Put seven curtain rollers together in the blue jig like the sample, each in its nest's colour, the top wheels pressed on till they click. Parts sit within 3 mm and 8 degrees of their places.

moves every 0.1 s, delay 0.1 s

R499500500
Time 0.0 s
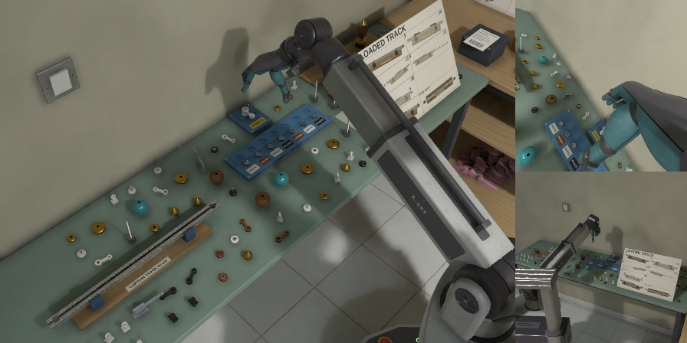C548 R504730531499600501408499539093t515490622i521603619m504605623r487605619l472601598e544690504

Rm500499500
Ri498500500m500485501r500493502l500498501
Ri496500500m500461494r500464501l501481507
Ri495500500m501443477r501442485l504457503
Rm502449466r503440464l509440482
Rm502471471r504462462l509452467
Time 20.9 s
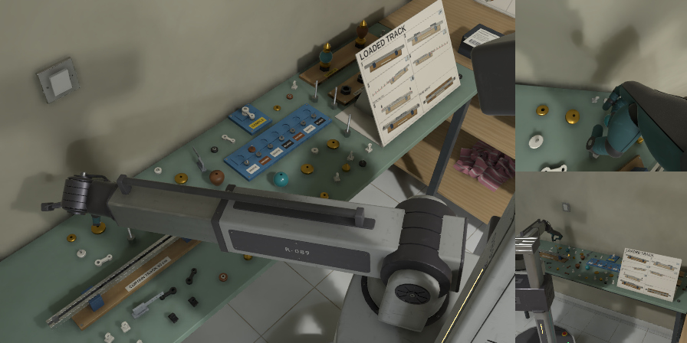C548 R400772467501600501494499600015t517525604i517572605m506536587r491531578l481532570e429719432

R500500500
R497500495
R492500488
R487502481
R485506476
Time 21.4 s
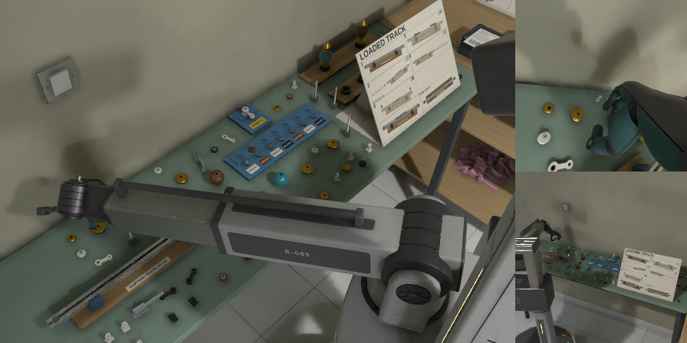C548 R398772463500600501494499600015t517525604i517572605m506536587r491531578l481532570e427719429

R485517474499499500500
R486527476
R490530484
R495529493
R498523498
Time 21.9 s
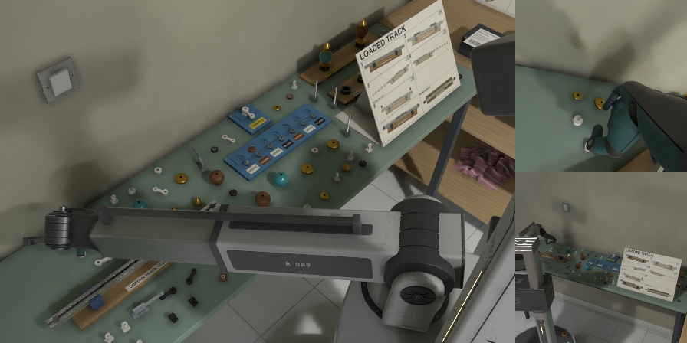C548 R391784452501600500493500600015t517525604i517572605m506536587r491531578l481532570e421728419

R500517500
R500509500
hold
hold
hold
R495502502
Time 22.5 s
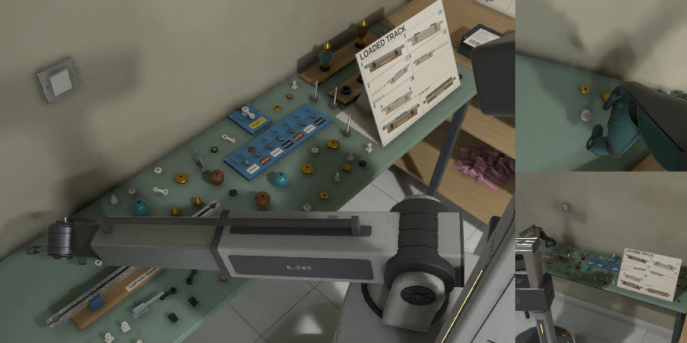C548 R391791451500600500493500600015t517525604i517572605m506536587r491531578l481532570e420735418

R491506503
R490512504501500501500
R492517503
R495517502
R499513501
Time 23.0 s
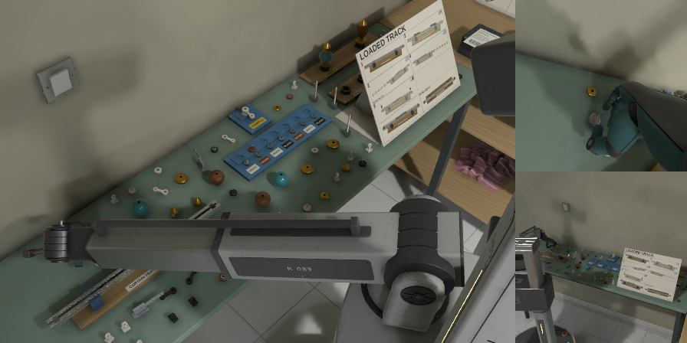C548 R387796452500600501493499600015t517525604i517572605m506536587r491531578l481532570e416740419

R500507501
R500503500
hold
Rt500502500i500499501
Rt500505500i500496501
hold
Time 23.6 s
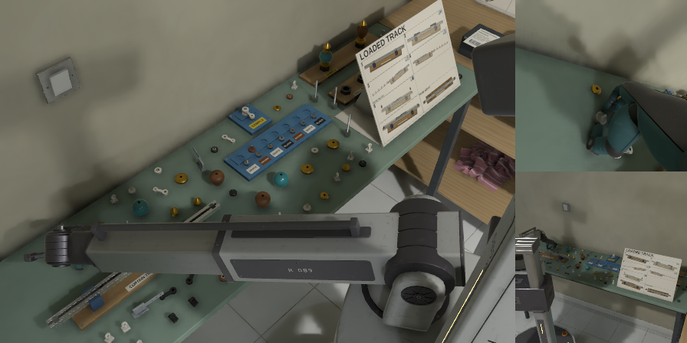C548 R387799453499600501493499600014t517525604i517571604m506536587r491531578l481532570e416743419

hold
Rt500502500i500496500
Ri500496500
Rt500502500
Rt500502500i500496500
Rt500502500
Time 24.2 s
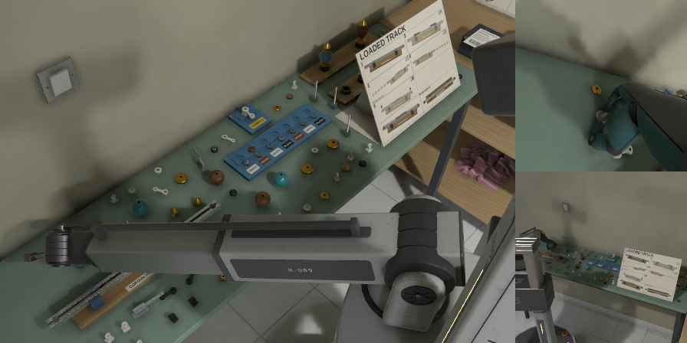C548 R387799453499600501493499600006t517531604i518567604m506536587r491531578l481532570e416743419

Rt500498500i500500501
Rt500500499i500499500m500499498r501500497l501500498
Rm500498496r501499496l502500497
Rt500502499i500498500m500498496r500499496l502499496
Rm500498496r500499496l501499497
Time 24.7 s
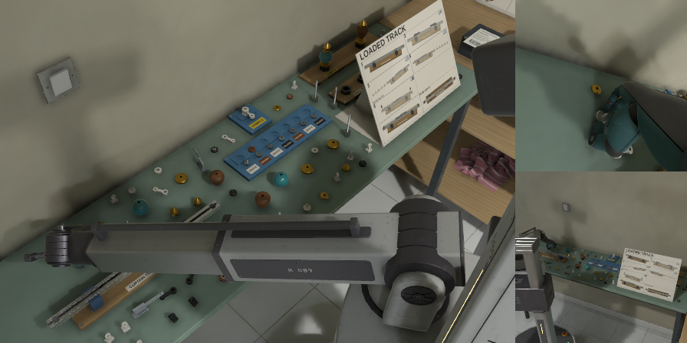C548 R387799453499600501493499600005t517531603i518565604m506536585r492531576l482532569e416743419

Rm500499496r500499496l501500497
hold
Ri500498500m500500497r500500497
Rr500500497
R500499500m500500499r500500498
R500495500
R500493500m500500501r500500499
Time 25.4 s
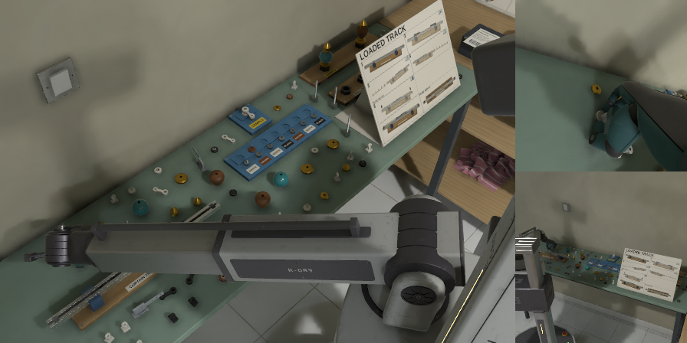C548 R387799453499600501493499600003t517531603i518565604m507534579r492530571l483531564e416742419

R500492501t500501500l500500501
R500491501r499500500l500500502
R500490501m500500501
R502485502
R504479505m500500501
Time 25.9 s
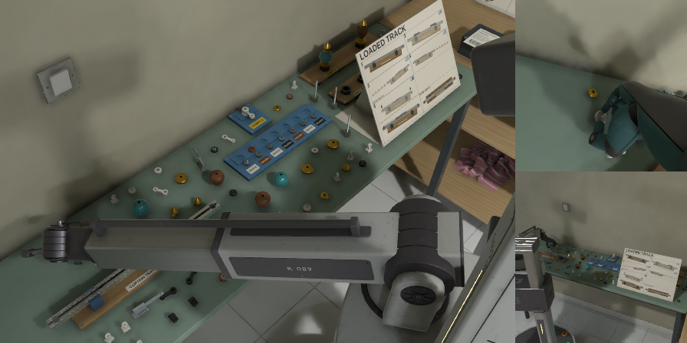C548 R387795452500600501493499600003t517531604i518565604m507534579r492530572l482531564e416738419

R508474511
R513473517
R518476522499501500500
R522483525
R524488528500501500500
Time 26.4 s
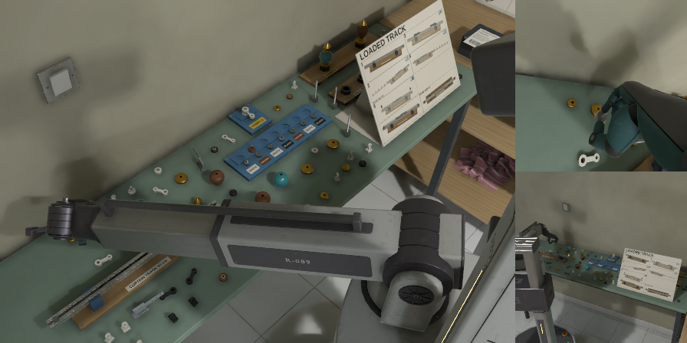C548 R392781459499600500494500600003t517531604i518565604m507534580r491530572l482531565e422727425

R524491529
R525494529500501499500
R525496528
R526498528501501500500
R527499528
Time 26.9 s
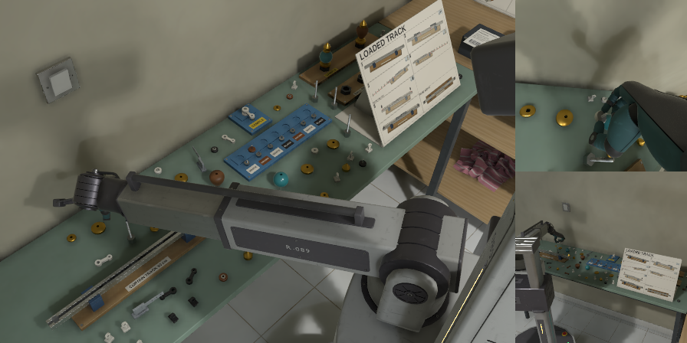C548 R406776474500600500495500600003t517531604i518565604m507534580r491530572l482531565e434722438

R526500527500501500500
R526500527
R527500526500501500500
R528501526
R528501526500501499500
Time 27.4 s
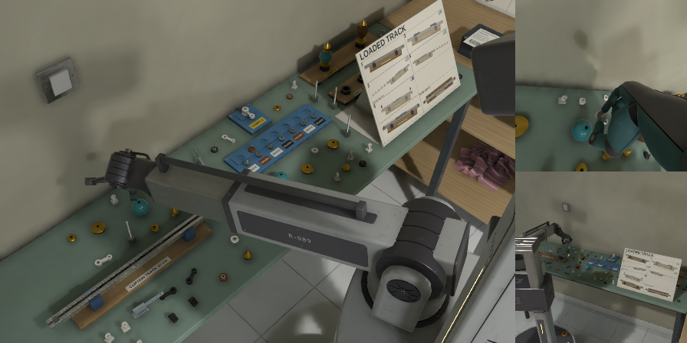C548 R421776489499600500497500600003t517531604i518565604m507534580r491530572l482531565e447722450

R529500525
R529499524501501500500
R529500524501502500500
R530500523
R530500522500501500500
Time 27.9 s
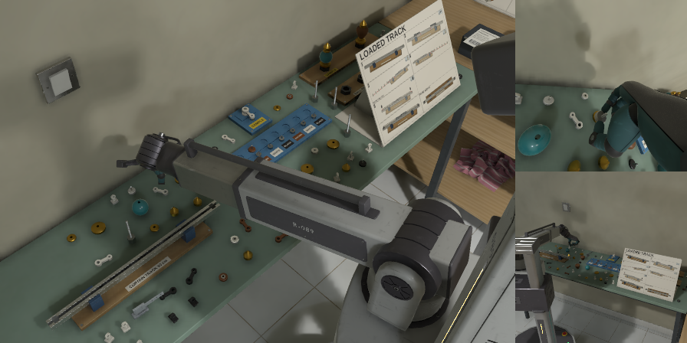C548 R437776503500600500499500600003t517531604i518565604m507534580r491530572l482531565e461722461

R530500522
R530500522
R531500521500501500500
R531501520
R532501520500501499500
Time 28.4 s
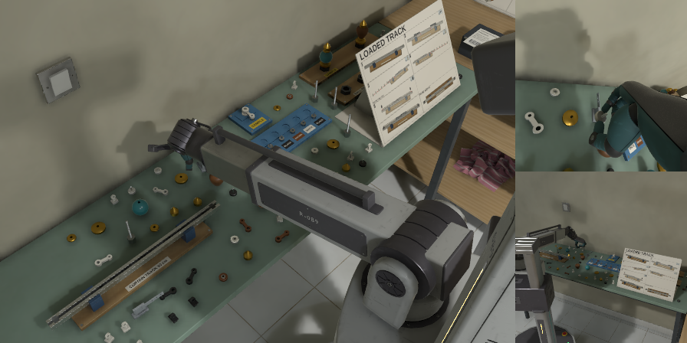C548 R455776515499600500500500600003t517531604i518565604m507534580r491530572l482531565e476721470

R533502520500501499500
R532503520
R531504519501501500500
R531506518
R531509517500501499500
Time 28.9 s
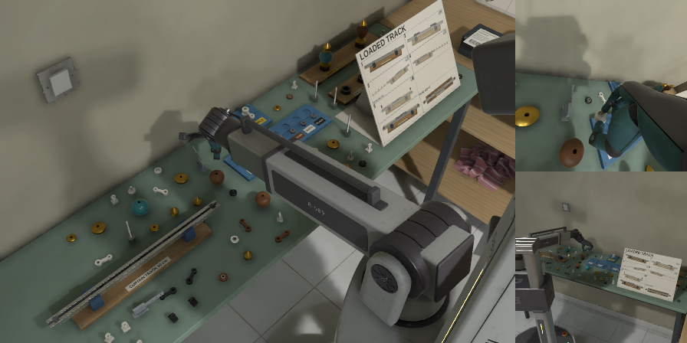C548 R473777526499600500502500600003t517531604i518565604m507534580r491530572l482531565e491722479

R528514516
R523518514500501500500
R514519509
R506517504
R502510501
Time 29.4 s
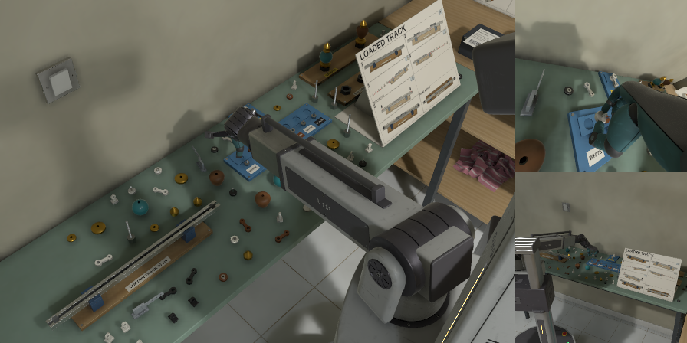C548 R486785534499600500503500600003t517531604i518565604m507534580r491530572l482531565e502729485

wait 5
R499500500
hold
R499500500
hold
R499500500
R499501500
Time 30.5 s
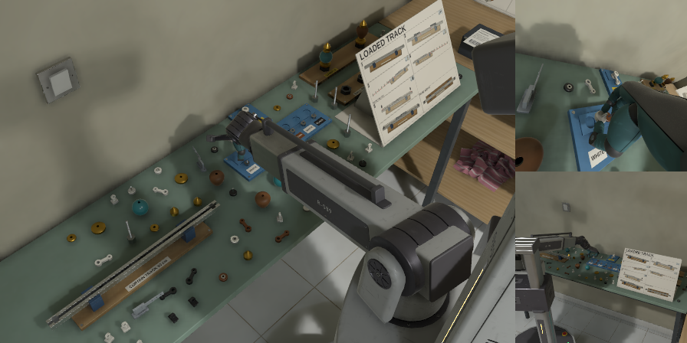C548 R487788534500600500503500600003t517531604i518565604m507534580r491530572l482531565e503731485

R498504498500501500500
R497507496
R498510497
R499511499500500499500
R500511500
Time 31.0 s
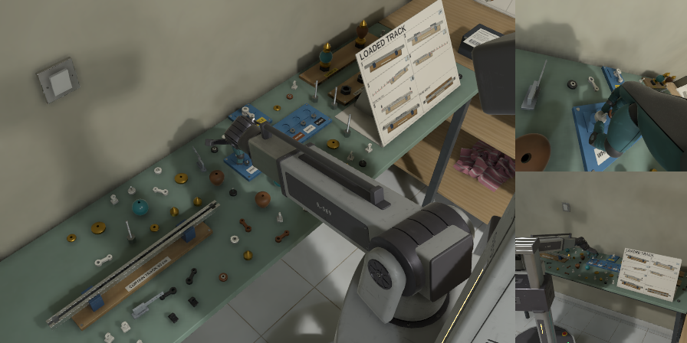C548 R486791532500600500504500600003t517531604i518565604m507534580r491530572l482531565e502733484

R500510500
R499507501
R499505501
hold
hold
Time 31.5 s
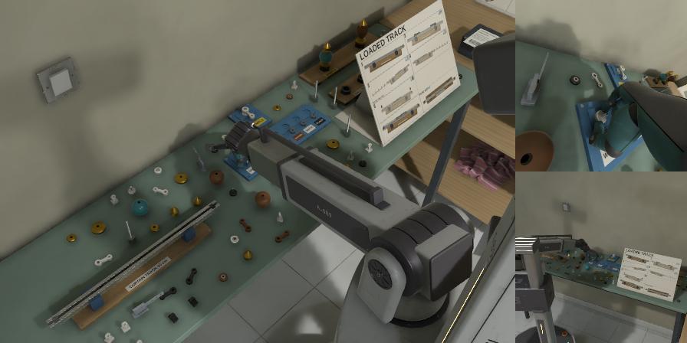C548 R486795533500600500504500600003t517531604i518564604m507534580r491530572l482531565e501737485

Rt501500500i500499500r500501500
Rt501500500r500501500
Rt500499500i500501500r500500499l500500499
Rr500499499l500500499
Rt500499500i500502500
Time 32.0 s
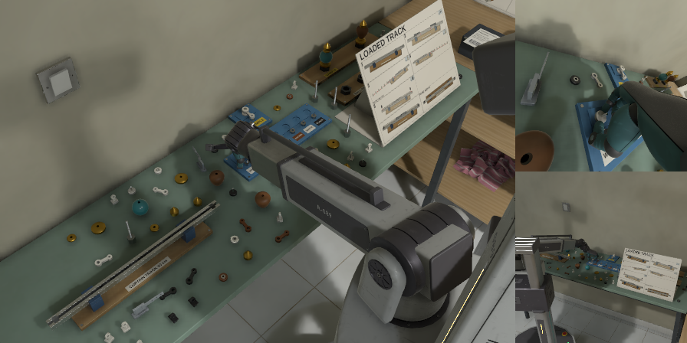C548 R486795533500600500504500600004t518531603i518565604m507534580r491530573l482531564e501737485

Rt500498500l500500501
Rt499496501i499504501
hold
Ri499505502
hold
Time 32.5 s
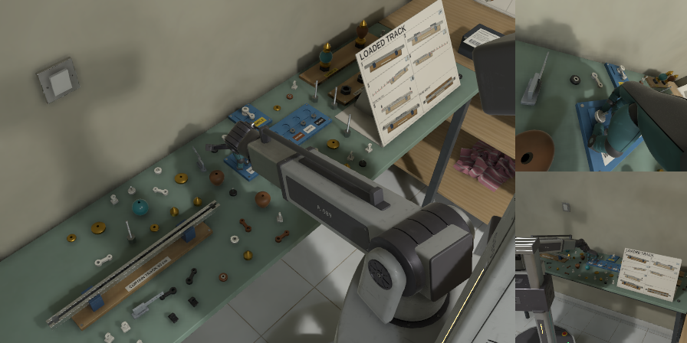C548 R486795532500600500504500600007t517527604i518566603m507534580r491530572l482531565e501737485

Rt500498500i499505502
R499501503
R499500506t501499500i499505502
R499500508t501501500i499506502
R500500507t500501500
R500499505t500501500
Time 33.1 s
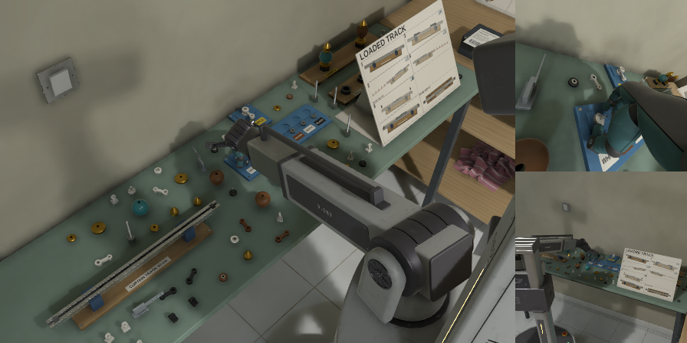C548 R486795535500600500504500600011t517526604i517570605m507534580r491530572l482531565e501737486

R500497502i500501501
R499494500i500497500
R499492498t499503499i500496499
R499488498
R497483499t500499500i500499500m499502506r500502505l501501506
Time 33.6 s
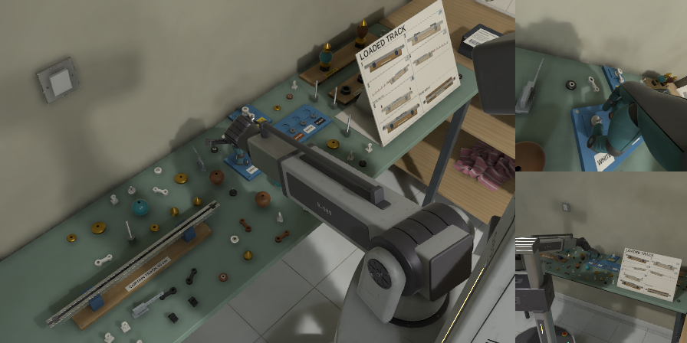C548 R486791535500600500504500600009t517527604i517569605m507534580r491530572l482531565e501735487

R490478496m500501503r500501503l501501503
R480474492i500501500m500501503r500501503l500501502
R468477486500501500500m500501503r500500502l500501502
R458483482t500499500
R454490480500501500500m500501502l500501503
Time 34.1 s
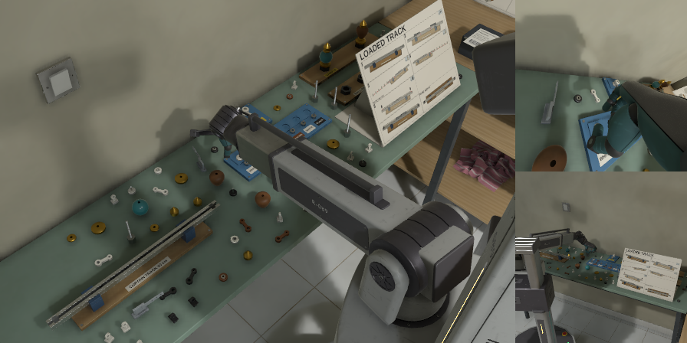C548 R476779530500600500505500600012t517526604i517570605m506535585r492531577l482532569e494725483

R452493479500502500500t500499500
R452496479
R452498480500501500500t500499500i500501500
R452500480
R452502479499501501500t500499500
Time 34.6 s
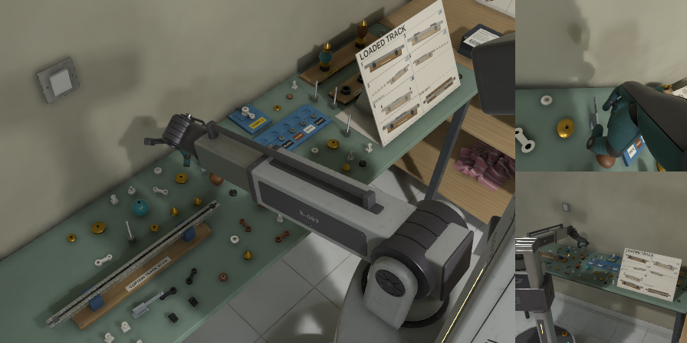C548 R452776519501600501508499600013t517525604i517570605m507536587r492531579l482533571e471722474

R452504479499501501500
R453506480500501500500
R455510480500501500500
R457514481500501500500
R465519485
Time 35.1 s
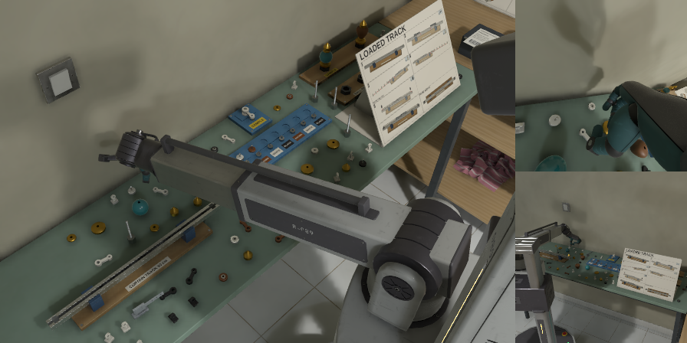C548 R423780507501600500510500599014t517524604i517571605m507536587r492531579l482533571e447725466

R475523490500501501500
R487522495
R496517498
R500510500
hold
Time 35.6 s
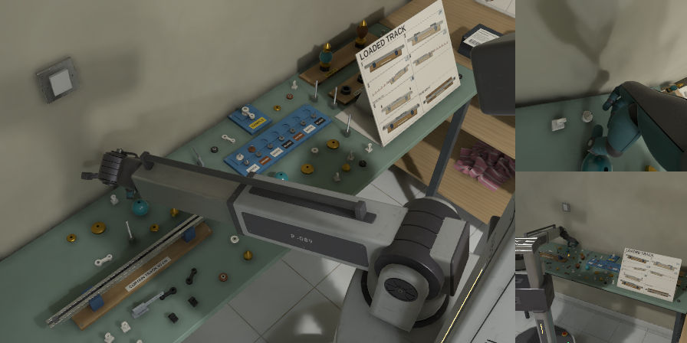C548 R414791503500600501511499599014t517524604i517571605m507536587r492531579l482533571e435735462

hold
hold
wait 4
R496503503499500500500
R492507505
R492513504499499499500
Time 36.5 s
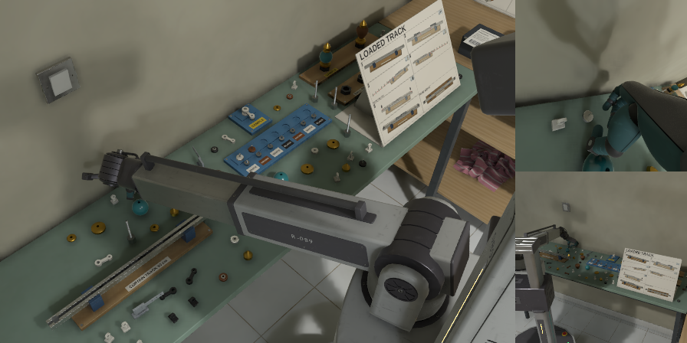C548 R414791503500600500511500599014t517524604i517571605m507536587r492531579l482533571e435736462

R494517503
R496516502
R499512501
R500507500
hold
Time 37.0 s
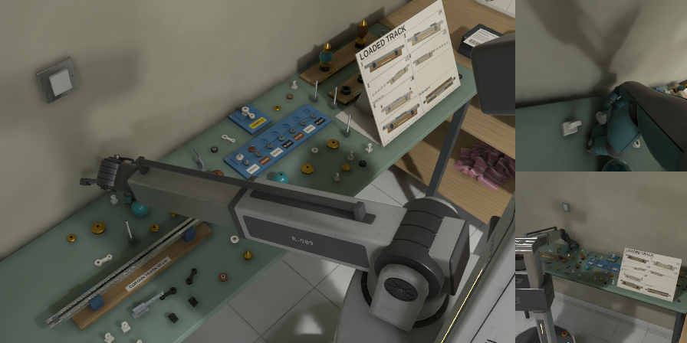C548 R411798505501600499510500599014t517524604i518571604m507536587r492531579l482533571e432742464

R500503500500500500500
Rt500501500
Rt500505500i500497501
hold
Rt500504500
R500503499t500502500i500497501
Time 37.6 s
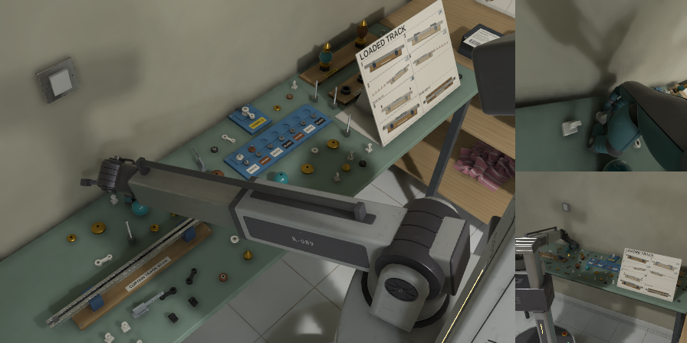C548 R411799505501600500510500599010t517528604i518569604m507536587r492531579l482533571e432742464

Rt500502500i500497501
Ri500497501
Rt500502500i500497501
Rt500502500i500497501
Rt500503500i500497501
Rt500499500i500500501r500500499l501500500
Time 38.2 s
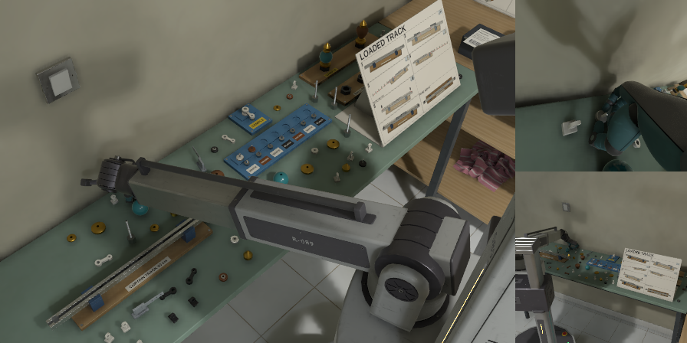C548 R411799505501600500510500599004t517532604i518566604m507536587r492531579l482533571e432742464

Rt500500499i500499500m500499497r500499497l501499497
Rt500501499i500498500m500498496r500499496l501499496
Rm500498496r500499496
Rm500499496r500499496l501499497
Rr500499496l501500497
Rm500500497l501500498
Rr500500497
R500499500t501501500
R499496500
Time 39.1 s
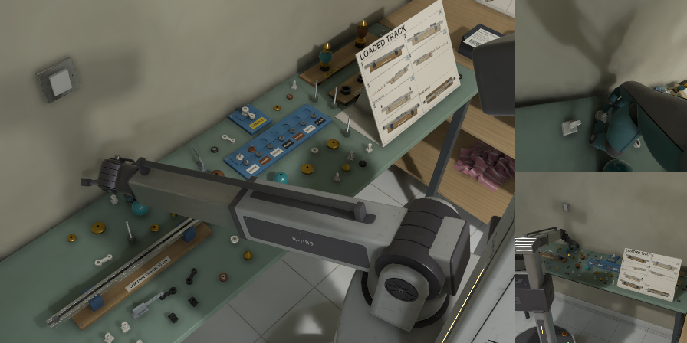C548 R411799505501600500510500599003t517532604i518565604m507534579r492529572l483531564e432742464

R499493500
R500492500m500500501l500500501
R501492500r500501500
R501491501l500500502
R504485503
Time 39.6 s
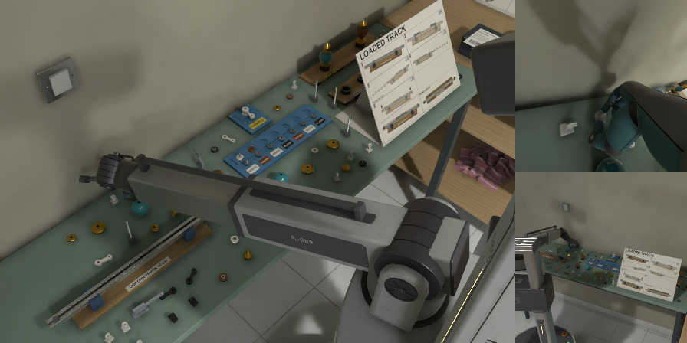C548 R411795504501600500510500599003t518532604i518565605m507534580r492530572l482531564e432739464

R509481505
R518481509500499500500m500500501
R526483514
R531486517500499500500
R532490517500498500500
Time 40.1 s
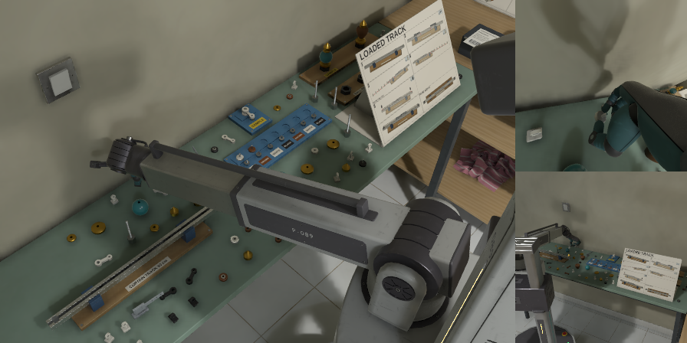C548 R421785509501600500509500600003t518532604i518565605m507534581r492530572l482531565e440731467

R533493517
R534495517500499500500
R533497517500499500500
R533498517500499500500
R534499517500498500500
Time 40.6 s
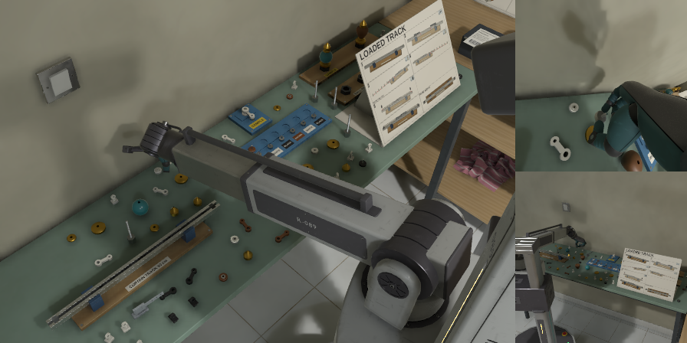C548 R439782519500600500506500600003t518532604i518565605m507534581r492530572l482531565e458727474

R534500516
R533500517500499499500
R533500517500498499500
R534500517
R534500517500499500500
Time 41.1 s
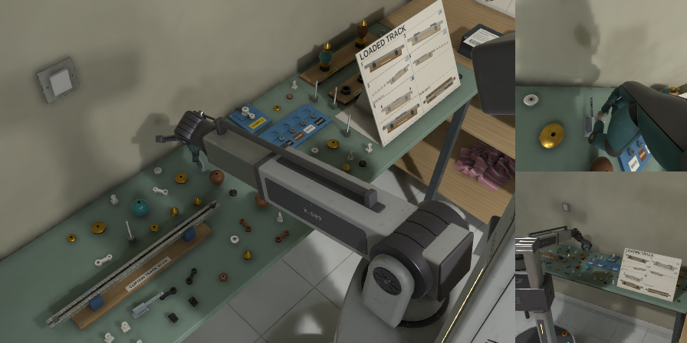C548 R458782528501600499503501600003t518532604i518565605m507534581r492530572l482531565e475726481

R534500517
R533500517501499500500
R533500517501498500500
R533500517500498499500
R533500517
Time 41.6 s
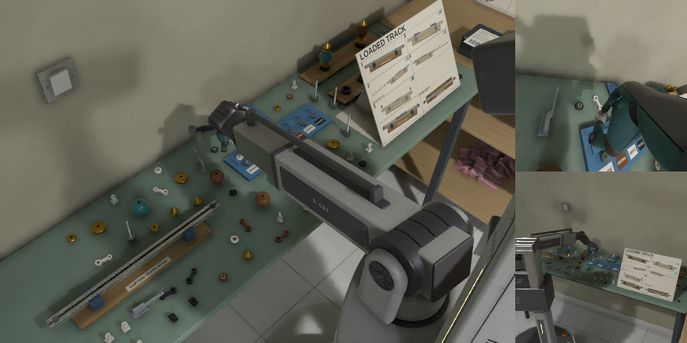C548 R477782537500600500500500600003t518532604i518565605m507534581r492530572l482531565e493726489

R533501517500499500500
R533502516500498500500
R533503516
R532506516500499500500
R529509515
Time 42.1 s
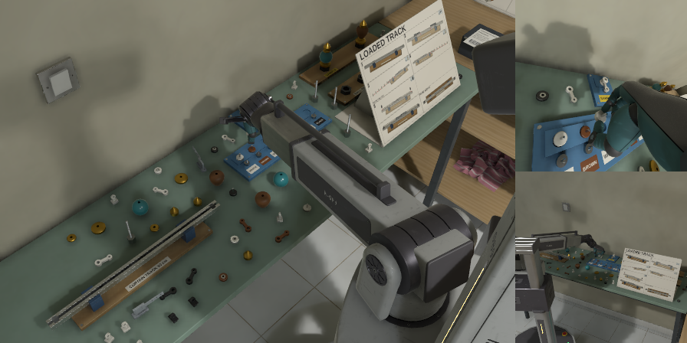C548 R496783546500600499498501600003t518532604i518565605m507534581r492530572l482531565e509727496

R520512510
R510512505501499499500
R504507502500499500500
R500502501500500500500
hold
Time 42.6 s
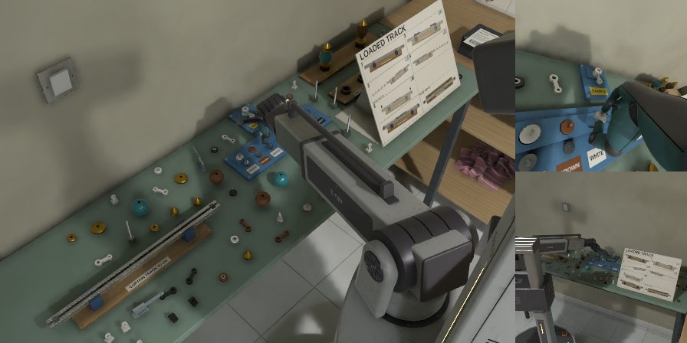C548 R504788550500600499496501600003t518532604i518565605m507534581r492530572l482531565e518731500

hold
hold
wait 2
R498501499
hold
R499500500
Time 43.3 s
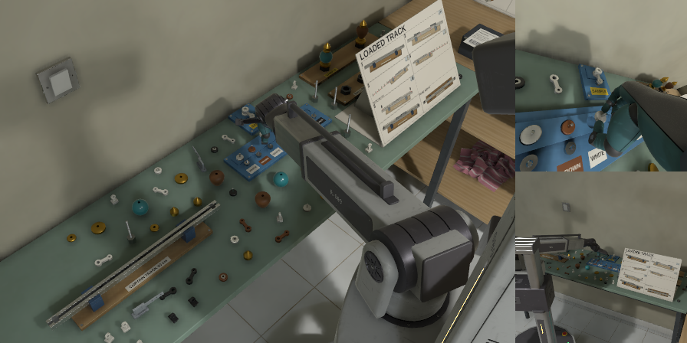C548 R504788550500600500497500600003t518532604i518565605m507534581r492530572l482531565e517731500

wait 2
R500503498
R500506497
R500509497
R499511499
R499511500
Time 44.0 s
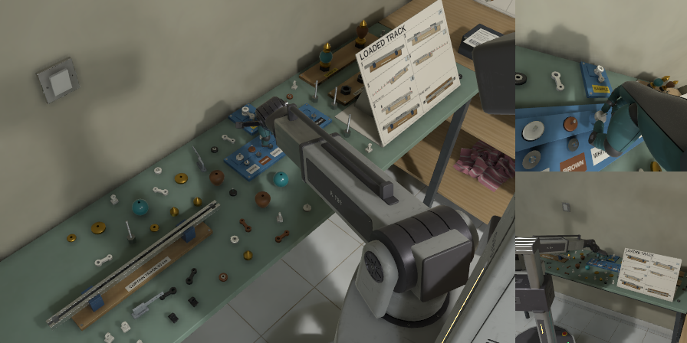C548 R504790549500600500497500600003t518532604i518565605m507534581r492530572l482531565e517733499

R499509500
R499507500
R499505500
hold
hold
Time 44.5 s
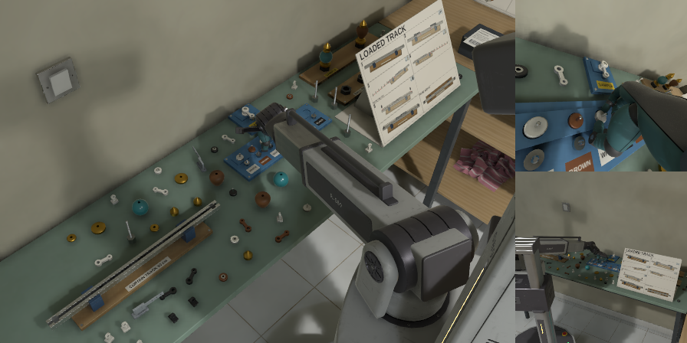C548 R504795549500600500497500600003t518532604i518565604m507534581r492530572l482531565e517737500

Rt499501500r499500500
Rt500501500r499500500
Rt500499500i500501500r501500500
Rr501500500
Ri500502500
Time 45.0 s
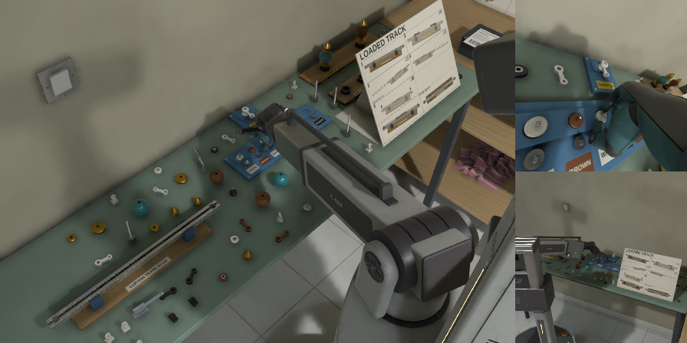C548 R504795549500600500497500600003t518531604i518565604m507534581r492530573l482531565e517737500

Rt500498500
Rt500497501i499504501
Rt500496500i499504501
Ri499505501
R499501501
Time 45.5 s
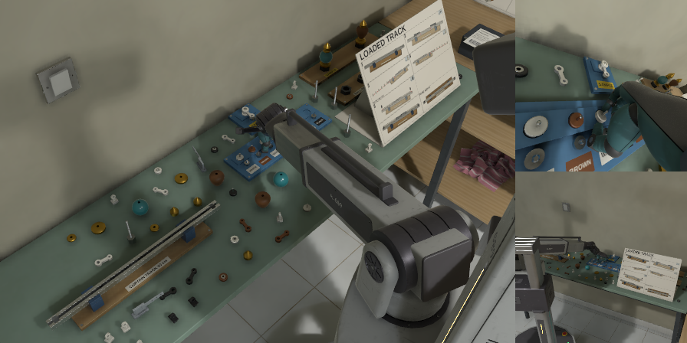C548 R504795549500600500497500600008t518527604i518566604m507534581r492530573l482531565e517737499

Rt500501500i499505502
R499500504t500501500
R499499507
R499500507i499504502
R499500506
R499499504
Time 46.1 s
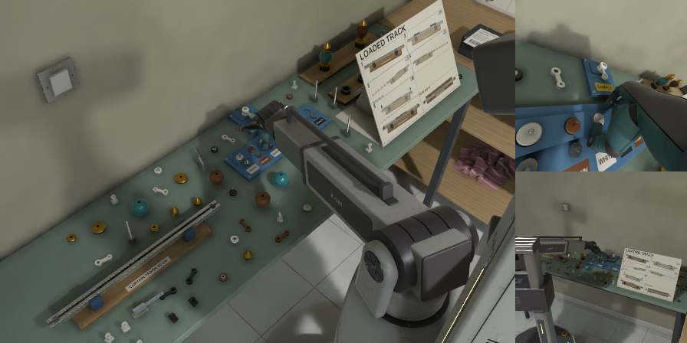C548 R504794551500600500497500600010t518527604i517571605m507534581r492530573l482531565e517737501

R499497502i500499500
R499494500t500502499i501497499
R499492498i501496499
R499489498t500501500
R499484497t500499500i500499500m499502506r499500504l500501505
